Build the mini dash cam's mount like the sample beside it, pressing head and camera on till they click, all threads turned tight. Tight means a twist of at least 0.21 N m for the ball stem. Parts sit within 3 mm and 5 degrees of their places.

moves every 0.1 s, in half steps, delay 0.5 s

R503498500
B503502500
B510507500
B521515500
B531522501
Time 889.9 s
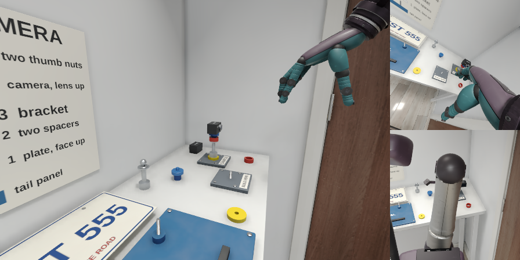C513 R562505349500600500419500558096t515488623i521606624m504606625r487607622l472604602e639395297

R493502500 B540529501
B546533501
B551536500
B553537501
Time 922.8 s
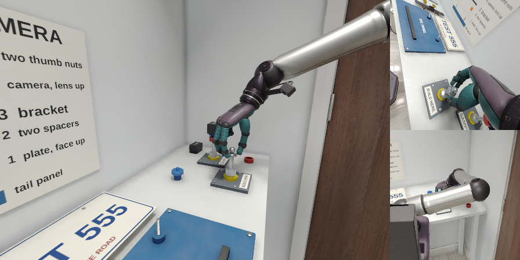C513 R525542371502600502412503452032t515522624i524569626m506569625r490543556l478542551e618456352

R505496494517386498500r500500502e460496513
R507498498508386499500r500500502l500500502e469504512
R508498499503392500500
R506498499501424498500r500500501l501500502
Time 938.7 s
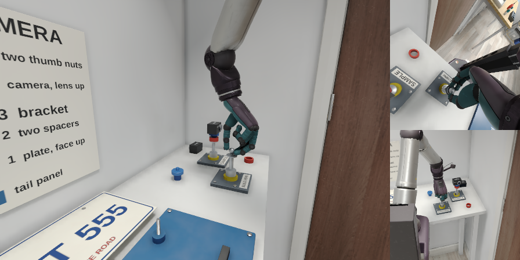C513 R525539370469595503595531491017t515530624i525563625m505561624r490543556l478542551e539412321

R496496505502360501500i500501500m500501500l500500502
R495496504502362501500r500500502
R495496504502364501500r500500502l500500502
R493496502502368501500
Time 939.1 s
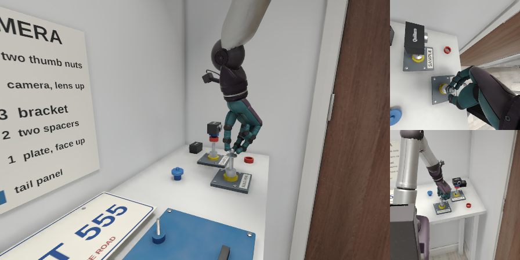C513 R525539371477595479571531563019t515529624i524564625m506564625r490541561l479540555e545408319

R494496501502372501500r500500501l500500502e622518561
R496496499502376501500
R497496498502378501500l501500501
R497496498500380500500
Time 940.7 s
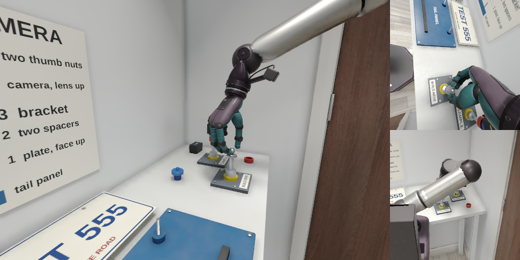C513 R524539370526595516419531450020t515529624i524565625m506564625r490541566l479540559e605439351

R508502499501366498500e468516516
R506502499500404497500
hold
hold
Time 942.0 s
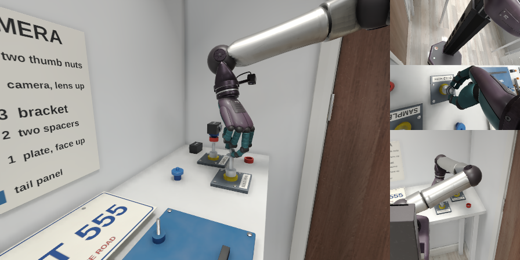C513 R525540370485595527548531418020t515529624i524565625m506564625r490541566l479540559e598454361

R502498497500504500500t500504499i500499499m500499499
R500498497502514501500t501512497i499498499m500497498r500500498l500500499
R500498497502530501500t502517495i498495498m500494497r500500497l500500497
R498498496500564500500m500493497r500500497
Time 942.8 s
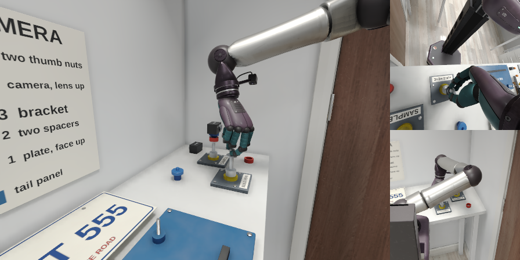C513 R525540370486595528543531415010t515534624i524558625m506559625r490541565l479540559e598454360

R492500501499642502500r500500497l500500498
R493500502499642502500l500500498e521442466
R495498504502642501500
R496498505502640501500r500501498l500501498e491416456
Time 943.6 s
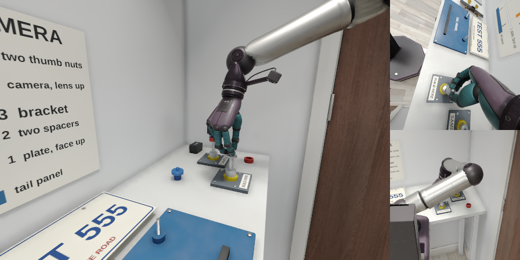C513 R524540370527595517420531449008t514535624i524557625m506558625r490540558l479540553e605442353

R502496507500622500500
R502494507500620500500e367422431
R505494506502620501500
R506496505502622501500
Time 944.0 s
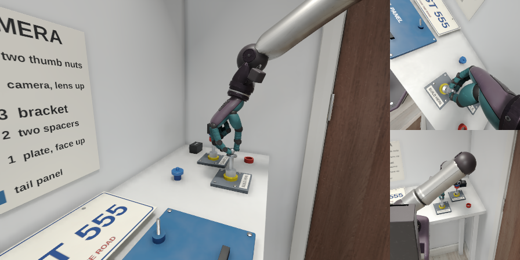C513 R524540371531595493407531521008t514535624i524558625m506558625r490541556l478541551e596425344

R508496503503626500500e372468435
R509498502503632500500
R510498500501638498500
R510500497501642498500
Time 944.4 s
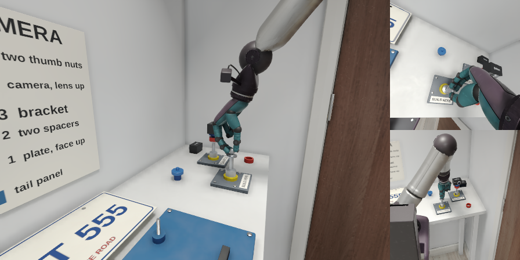C513 R524540371519595474443532575008t514535624i524558625m506558625r490542556l478542551e575411333

R509500494501642498500
R509500492501642498500e444514488
R507500490498642499500
R506500489498642499500t505516494i498492497r500501500
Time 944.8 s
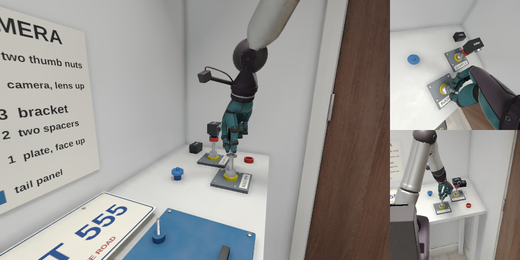C513 R525540371500595469500531595007t514535624i524558625m506558625r490542556l478542551e559407325

R504500488498642499500
R504500488498642499500
R501500488497642500500t504513496i498492498m500494498e480522520
R500500490497642500500t503511496i498493498m500495498e488522523
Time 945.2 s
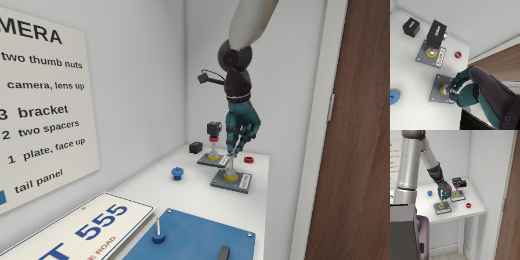C513 R525540371475595482576531557007t514535624i524558625m506558625r490542556l478542551e545409320

R500502490499634502500e486520519
R500502493499594502500e484514511
R501500496500550500500t503513496
Rt503515495i498493497
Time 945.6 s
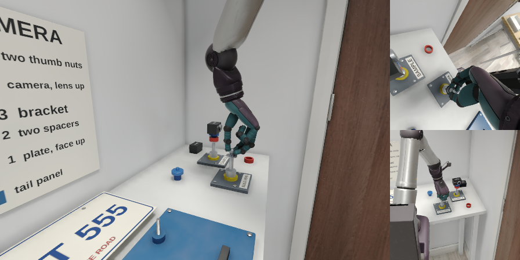C513 R525540370470595506594531483007t515536624i524558625m506557624r490543556l478542551e539412321

Rt503517494i498492497m500495498
Rt503518494
hold
R501500498499492502500t502509498i499496499m500497499
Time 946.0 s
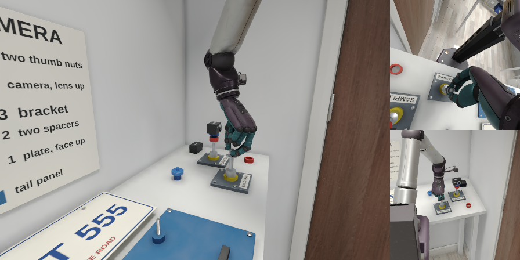C513 R525540370478595522567531432008t515534624i524558625m506557624r490543556l478542551e537414323

R503498500500478500500t500499500i500499500m500500499
R503498500500448500500t500498500i500502500m500502500
R503498502500412500500t500496500i500504500m500504500
R502498504500384500500t500497500i500504500m500505501e514484485
R504496505500368500500i500503500m500503500
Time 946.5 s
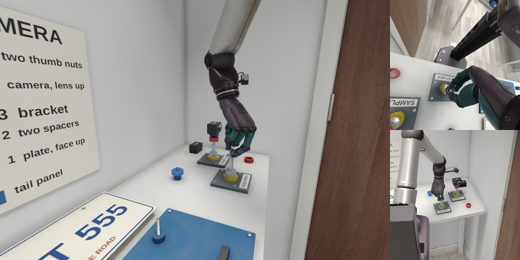C513 R525540370479595523565531431007t515535624i524558625m506557624r490543556l478542551e536415323

R502496507500362500500
R501496506501360498500i500502500m500502500r500498503l501498502
R498498506501360498500r500498506l500498505e534480491
R498498506501360498500t500499500m501502501r500500505l500498505
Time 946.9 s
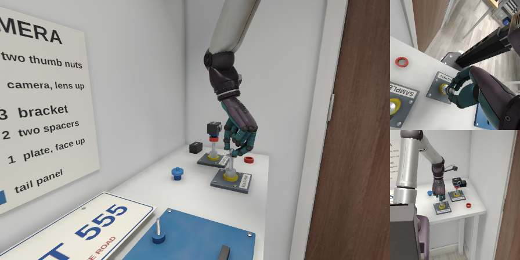C513 R525540370471595512588531464016t515530624i524561625m505561625r490543556l478542551e537413322

R498498506500360500500r500500503l500500502
R496498505500360500500r500500502l501500502
R495496504502362501500r500500502l501499502
R495496504502362501500r500500502l501499502
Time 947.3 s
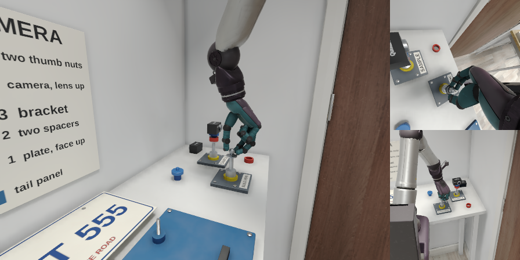C513 R525539370471595490590531530019t515530624i524564625m506563625r490541558l479540552e540410320

R493496502502366501500r500500502l500500502
R495496504502368501500r500500502e617512557
R494496501500374500500
R496494499500378500500r500499501
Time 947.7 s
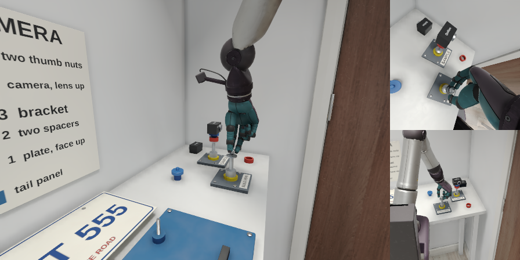C513 R525539371490595470531531590020t515529624i524564625m506564625r490541563l479539557e550407320

R497494498500380500500
R496496495500378503500e649578574
R499498494500376503500
R500500493500372503500
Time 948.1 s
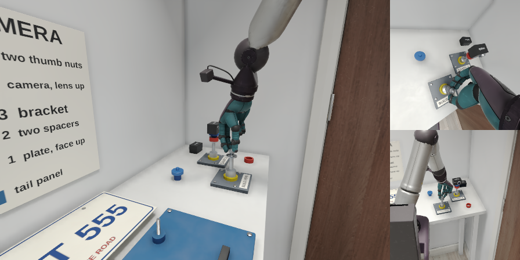C513 R524539371511595471468531589020t515529624i524564625m506564625r490541565l479539559e561407326

R500500490500368503500
R501500488499364502500e574616558
R502502487500362500500e548608553
R504502488500360500500e523596547
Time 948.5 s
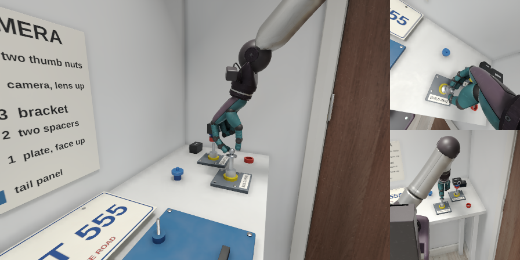C513 R524539371529595487414532539020t515529624i524564625m506564625r490540566l479539559e590419341

R506502489500360500500e499580542
R506500492500360500500e484564535
R508500493500360500500e475550531
R509500494500360500500e468538526
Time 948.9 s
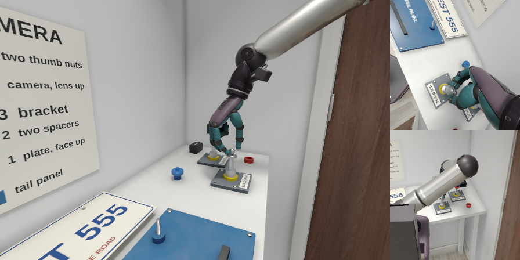C513 R524539370529595511411531467020t515529624i524564625m506564625r490540566l479539559e604438351

R508502496500360500500e466526522
R508502499498360499500e466520519
R506502499498384499500
R504500498500428497500
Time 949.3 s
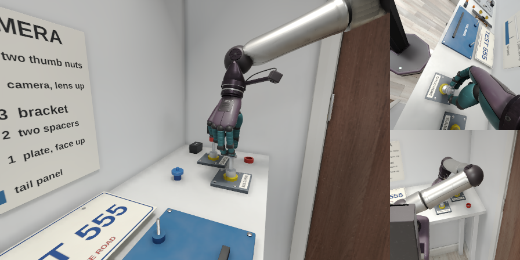C513 R525539370512595529462531413020t515529624i524564625m506564625r490540566l479539559e604450357

R503500500501468498500
hold
hold
hold
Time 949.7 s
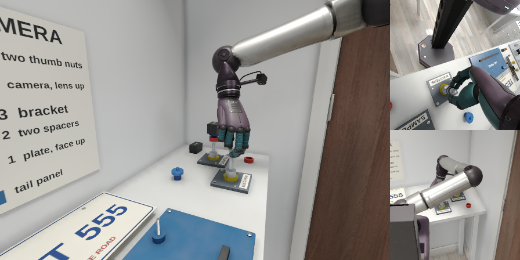C513 R525540370488595528535531412020t515529624i524564625m506564625r490540566l479539559e599454360

Rt500505500i499495500m500495500
R500498497500502500500
Rt500505500i500495500m500494500
Rt500500499i500495500m500494500
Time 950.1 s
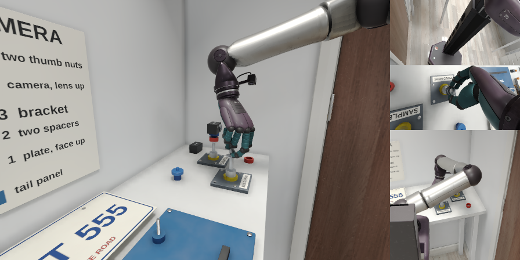C513 R525540370485595527548531418020t515529624i524564625m506564625r490540566l479539559e597454360

R502498497500502500500i500495500m500499500
R501500498500504500500t500506498i499498499m500497498
R501500498502514501500t501513497i499497498m499495497r500501498l500501498
R500498497502530501500t501514497i499496498m499494497r500500497l501500497
R498498496500564500500r500500497l501501497e516500495
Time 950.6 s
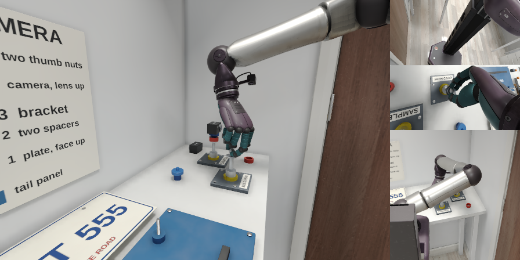C513 R525540370485595527547531417012t515532624i524558626m507558626r490540566l479539559e597454360

R496498495500596500500t502512497i499495498r500500497l501501498
R494500495499622502500t503512496m500494497r500500497l500500498e530492487
R492500497499634502500t504514496i499494498m500493497r500500497l500500498e532478481
R493500500499638502500t504516495m500492497r500500497l500500498e532470477
R493500502499640502500t504517494i498493497m500492496r500501497l500501498
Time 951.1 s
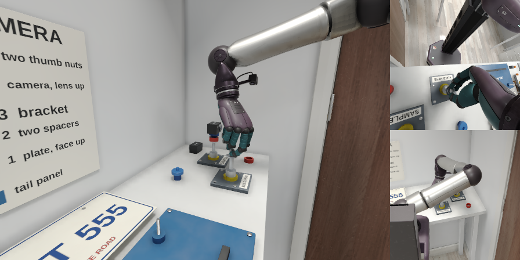C513 R525540370488595529538531413009t514534624i524558625m506558625r490540564l479539557e598453360

R495500504500640500500l500501498e519446467
R496500505500642500500r500501498l500501498
R496498505502640501500
R498498506502640501500e469402452
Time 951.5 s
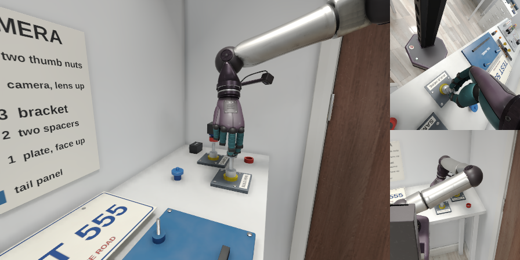C513 R524540370509595530474531409008t514534624i524557625m506558625r490540560l479540554e603450357

R500498507500636503500t504516495r499501499l500501499
R501496508500632503500
R502496507502626501500t503513496i499494498m499493497r499501499
R502494507502624501500t503511497i499495499m499494498r500501499
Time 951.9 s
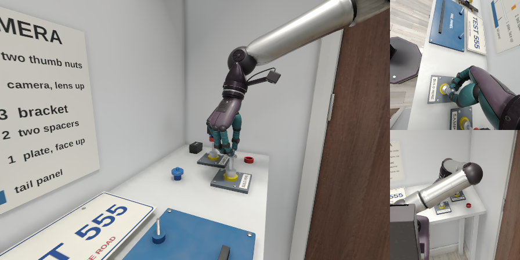C513 R524540370528595514416532456008t514535624i524558625m507558625r490541557l478541552e604439351

R505494506502622501500
R505494506502622501500t503512496i499494498r500501500
R506496505502624501500t503511497e363454430
R508498503502628501500t503512496m500494497
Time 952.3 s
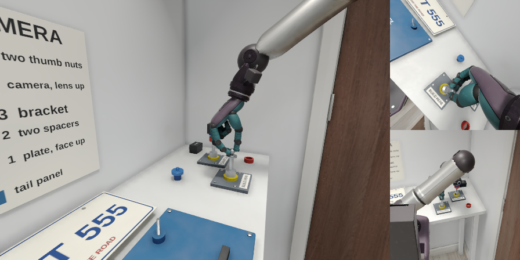C513 R524540371530595490409531528008t515535624i524558625m507558625r490542556l478542551e592421342

R509498502500634500500t503514496i498493498m500493497
R510500497501638498500t504516494i498493497
R511500496501640498500i498492497m500492496
R510500493501642498500e431510476
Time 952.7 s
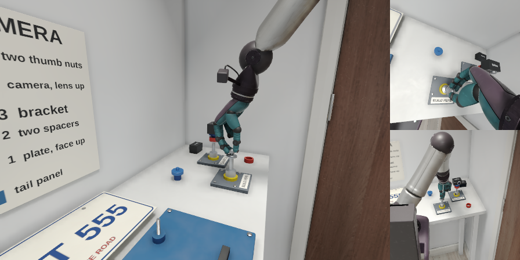C513 R524540371517595473450532580008t515535624i524558625m506558625r490543556l478542550e569409330

R509502492498642499500e447514491
R507502490498642499500e456518499
R506502489498642499500e460522507
R504502488498642499500e464522511
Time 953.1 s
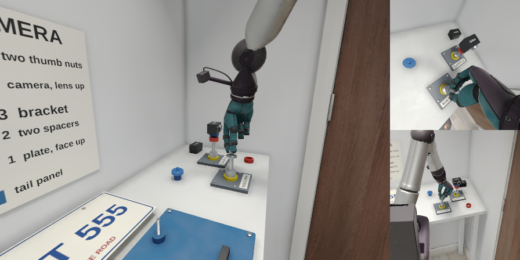C513 R525540371493595469520532593008t515535624i524558625m506558625r490543556l478542550e551407321

R501502488498642499500e471524516
R500502487497640500500
R498502489497640500500
R499502492497632500500
